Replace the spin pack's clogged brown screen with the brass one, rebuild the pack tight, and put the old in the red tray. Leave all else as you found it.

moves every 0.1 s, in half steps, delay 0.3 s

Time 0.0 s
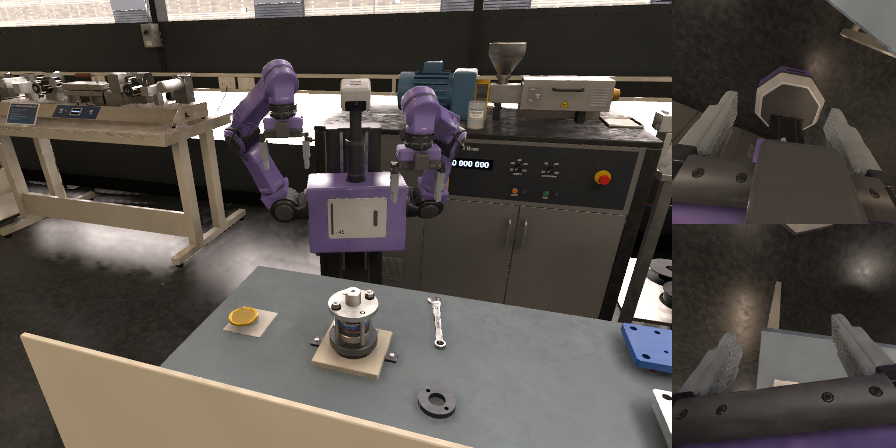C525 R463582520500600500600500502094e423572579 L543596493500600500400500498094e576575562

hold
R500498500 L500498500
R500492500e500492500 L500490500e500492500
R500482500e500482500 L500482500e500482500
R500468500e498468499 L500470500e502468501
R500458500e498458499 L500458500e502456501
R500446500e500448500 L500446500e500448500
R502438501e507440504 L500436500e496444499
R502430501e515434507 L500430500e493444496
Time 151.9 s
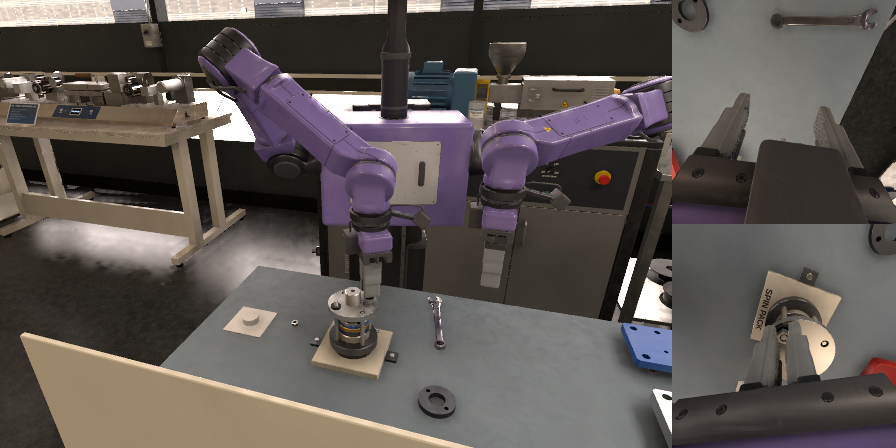C525 R510609414500600500519500402012e450512455 L562599411500600500532500595070e638535447

R500492500500474500500
R500478500500426500500
R500470500500380500500e453534483
R500470500500352500500e444548476
R498480499500344500500e445558468
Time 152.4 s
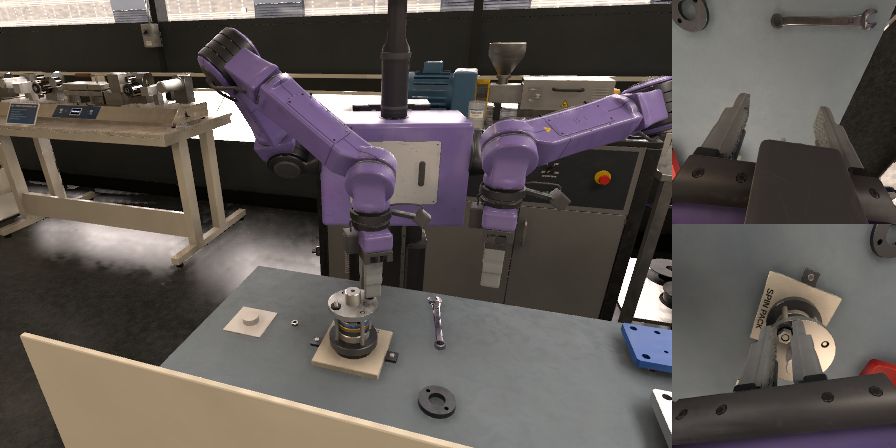C525 R510608414500600500531500405019e448513455 L563599412500600500532500595070e638535447

R498490499500342500500e452564467
R498496499500340500500e458566466
R500500500500340500500
R500500500500340500500e470564471
R500500500500340500500
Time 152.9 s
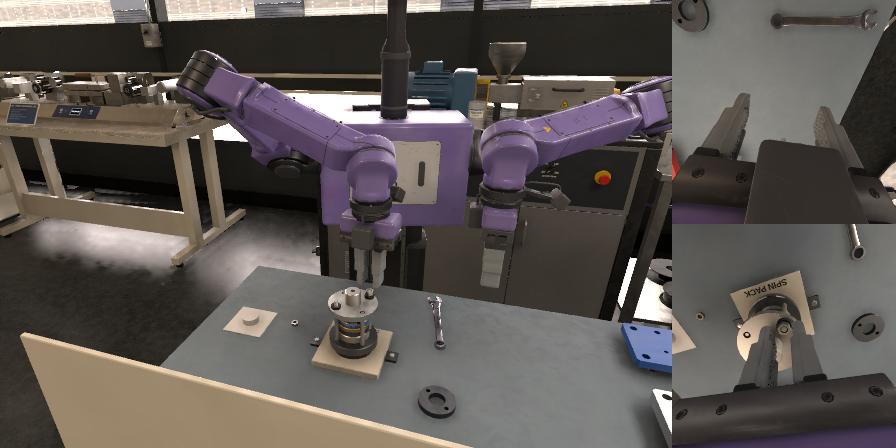C525 R510604414500600500597500478019e438523449 L562599412500600500532500595070e638535447

R500500500500342500500e475566473
R500500500500342500500
R500500500500342500500e483566477
R500500500500340500500
R500500500500340500500e487564481
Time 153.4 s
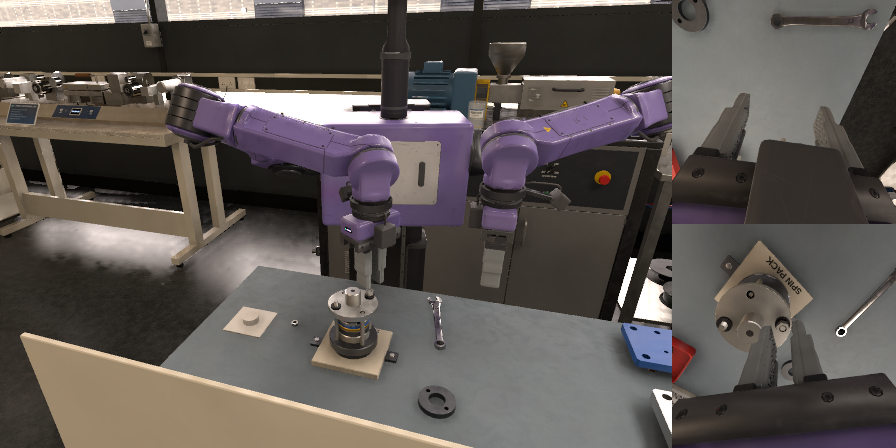C525 R510604414500600500573500568019e434533445 L562599412500600500532500595070e638535447

R500500500500340500500
R500502500500340500500e494564482
R500500500500340500500
R500500500500340500500e496564486
R500500500500340500500
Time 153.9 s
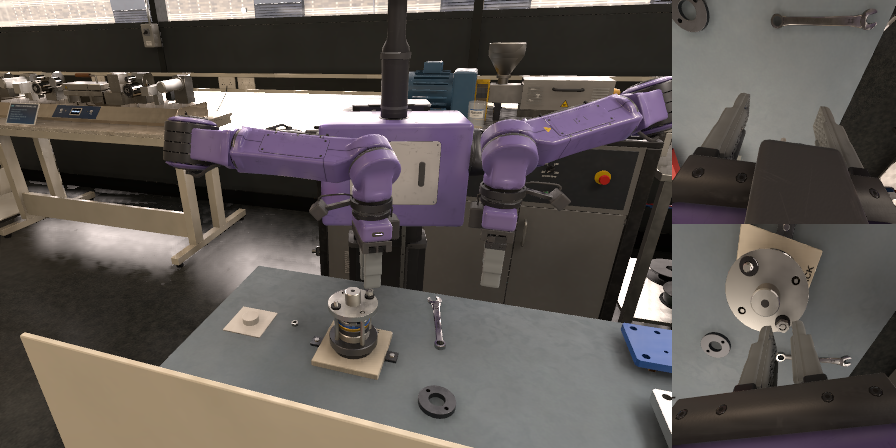C525 R510604414500600500464500593019e430547440 L562599411500600500532500595070e638535447

R500500500498340499500e502566489
R500502500500340500500
R500500500500340500500e506568490
R500500500500342500500
R500500500500342500500
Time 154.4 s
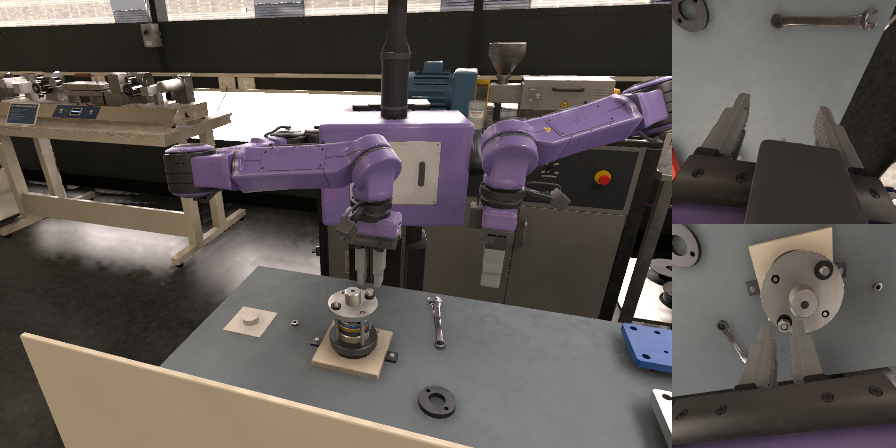C525 R510604414500600500402500522019e430557438 L562599412500600500532500595070e638535447

R500502500500342500500e512562495
R500504500500340500500
R500506500500340500500
R500516500500354500500
R500528500500380500500
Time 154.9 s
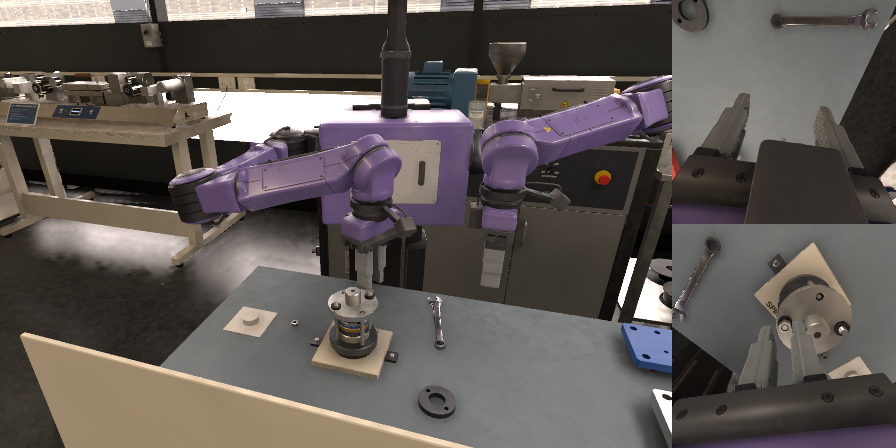C525 R510604414500600500434500424019e432569437 L562599412500600500532500595070e638534447

R500532503500416500500
R502524501500452500500
R500512500
hold
hold
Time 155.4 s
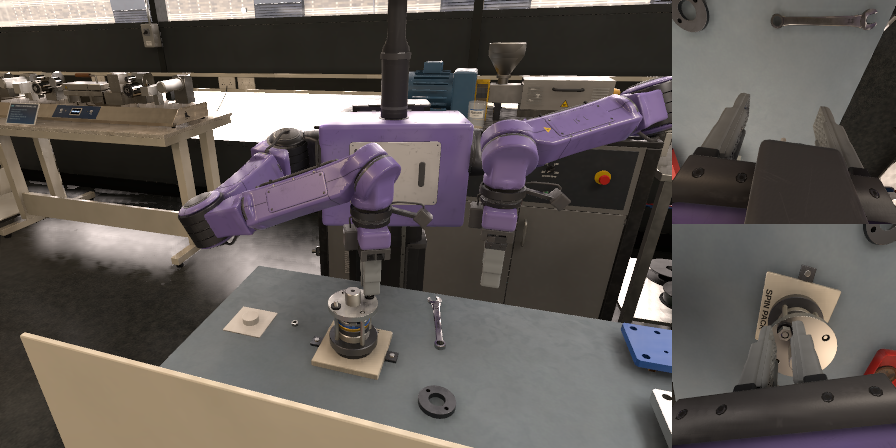C525 R510608414500600500514500401019e435581437 L562599412500600500532500595070e638535447

hold
R500500500500500500481
hold
hold
hold
R500500503500508500500
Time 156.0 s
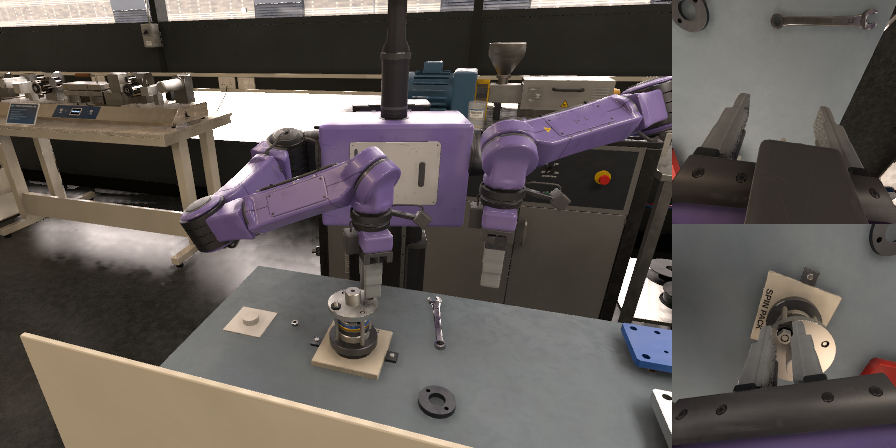C525 R510609414500600500520500402014e435583437 L562599412500600500532500595070e638535447

R500500503500550500500
R500500503500598500500
R500500503500640500500e479446500
R500500503500658500500
R500500503500664500500
R500500503502666501500e482434503
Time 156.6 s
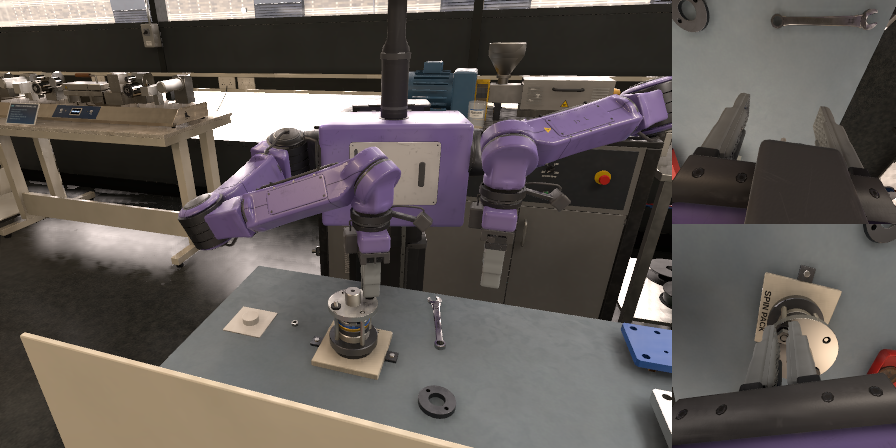C525 R510609414500600500501500400012e434581437 L562599411500600500532500595070e638535447

R500500503503668500500
R500500503503668500500e490438505
R502500504501668498500e492440506
R502500504500668500500
R502500504500668500500e499440507
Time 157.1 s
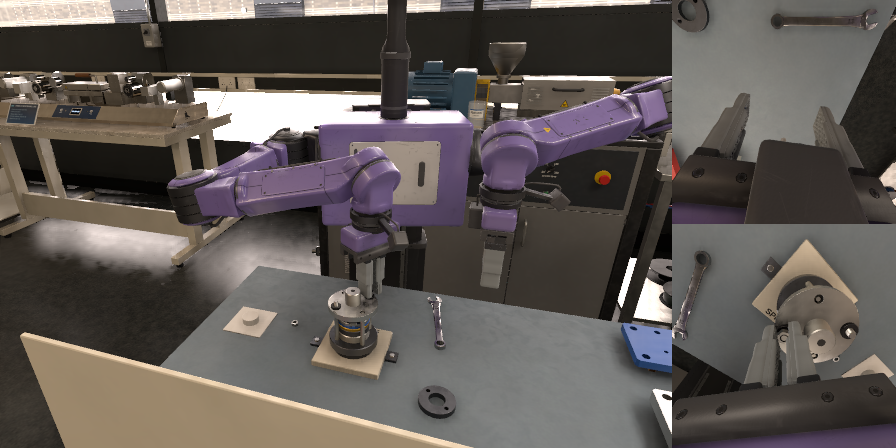C525 R510609414500600499412500452012e431569437 L562599411500600500532500595070e638535447

R502500504502668501500
R502500504501668498500e502442510
R502500504501666498500
R503500503501666498500e506442511
R503500503501666498500
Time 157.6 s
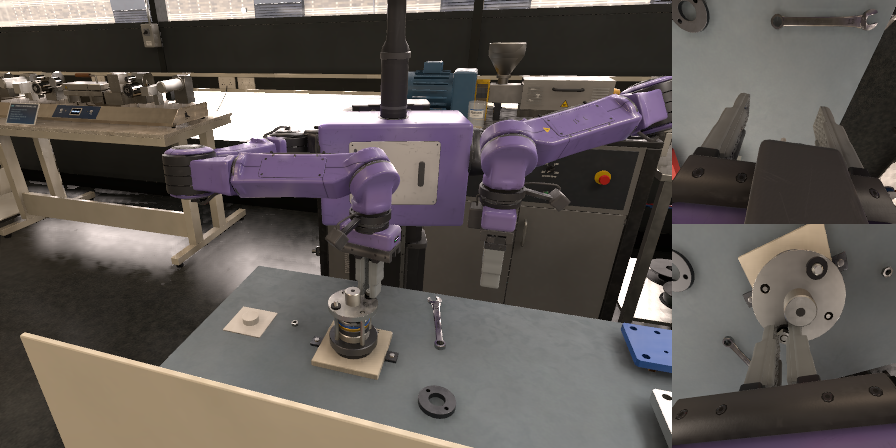C525 R510609414500600499426500568012e430554439 L562599411500600500532500595070e638535447

R503500503500668500500e512442513
R503500503500668500500
R503500503500666500500e518442516
R503500503501666498500
R504500501501666498500e524440518
